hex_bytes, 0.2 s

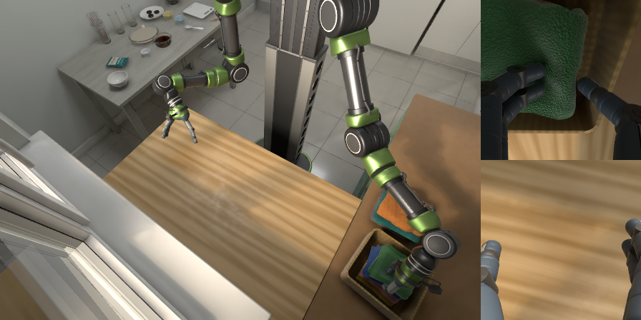R -333 881 680, -14 85 -51, -96 0 26, 126, tips 0 -75 146, 12 74 147, -12 74 147. L 423 924 96, -5 100 -5, -67 -7 -74, 34, tips 0 26 145, 12 -25 147, -12 -24 147. Base. Camera 1833, -6 85 53, 100 7 0

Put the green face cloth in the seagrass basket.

8008008008008008000008008008008008008008008008008028137C4800800800ABE8008437FE8007B57FE8007B77FE800800800
